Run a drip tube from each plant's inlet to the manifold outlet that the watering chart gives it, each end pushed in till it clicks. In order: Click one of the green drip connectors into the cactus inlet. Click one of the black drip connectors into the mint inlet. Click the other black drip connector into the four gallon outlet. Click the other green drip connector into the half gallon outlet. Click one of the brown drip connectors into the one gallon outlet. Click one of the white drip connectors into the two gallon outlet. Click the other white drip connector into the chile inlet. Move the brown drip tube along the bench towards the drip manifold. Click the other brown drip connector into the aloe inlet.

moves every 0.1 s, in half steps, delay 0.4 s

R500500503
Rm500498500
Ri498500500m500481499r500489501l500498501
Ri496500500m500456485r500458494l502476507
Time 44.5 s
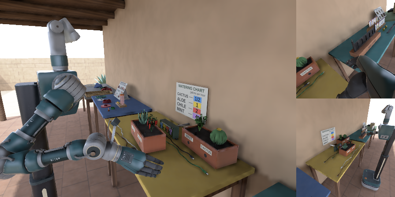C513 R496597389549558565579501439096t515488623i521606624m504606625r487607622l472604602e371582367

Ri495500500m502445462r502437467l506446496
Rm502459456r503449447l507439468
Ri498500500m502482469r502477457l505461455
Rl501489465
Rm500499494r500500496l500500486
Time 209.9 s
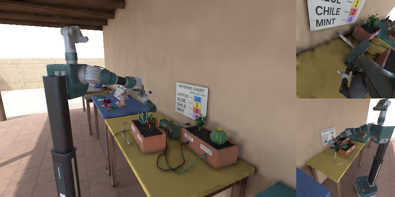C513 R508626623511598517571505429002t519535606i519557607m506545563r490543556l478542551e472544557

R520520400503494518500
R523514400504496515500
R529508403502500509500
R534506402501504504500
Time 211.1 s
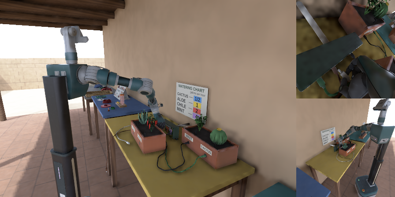C513 R521642567485598511569518430001t520535606i519557607m506545563r490543556l478542551e491541514

hold
hold
hold
hold
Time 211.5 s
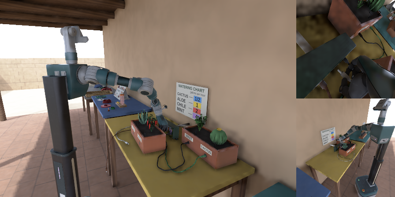C513 R526643558485598515561521424001t520535606i519557607m506545563r490543556l478542551e492540508

R497496500
Rt499515492i503485490
hold
hold
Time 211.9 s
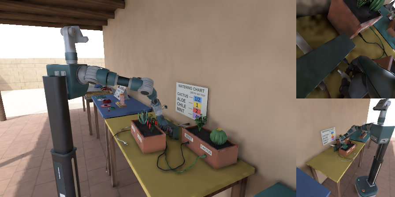C513 R526643558485598515561521424001t520535606i519557607m506545563r490543556l478542551e492540508

hold
hold
hold
hold
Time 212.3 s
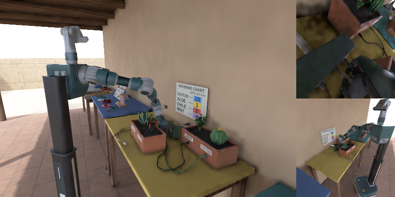C513 R526643558485598515561521424001t518535606i519557607m506545563r489543556l478542551e492540508

hold
hold
hold
hold
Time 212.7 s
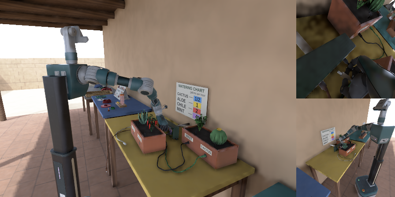C513 R526643558485598515561521424001t517535606i520557607m506545563r490543556l478542551e492540508

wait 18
Rt502514492
hold
hold
hold
hold
hold
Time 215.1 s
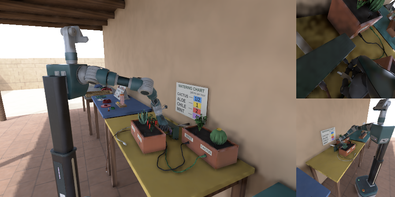C513 R526643558485598515561521424001t517535606i520557607m506545563r490543556l478542551e492540508

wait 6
Rt503515492
hold
R497500500500504500500
R497506502500508497500
R498512504500512497500
R500512503500512497500
